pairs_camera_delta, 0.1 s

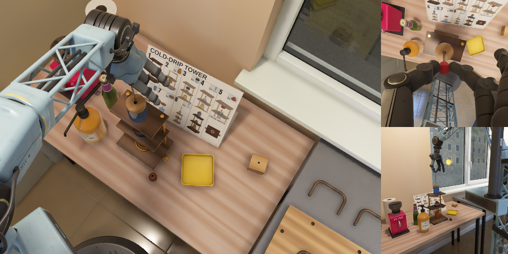R -170 -139 1065, 2 23 97, 91 40 -11, 13, tips 0 -20 175, 30 95 176, 0 17 178, -30 95 176. Base. Camera 1505, 3 -37 -93

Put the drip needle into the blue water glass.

position x=+0 y=+5 z=+11 rotation rx=-0.1 ry=+0.2 rz=-0.1 grip=-13 thumb thumb_x=+0 thumb_y=+10 thumb_z=-4 index index_x=+0 index_y=+0 index_z=+0 middle middle_x=+0 middle_y=-17 middle_z=-7 ring ring_x=+0 ring_y=+0 ring_z=+0 | base forward=+0 left=+0 turn_left=+0.0
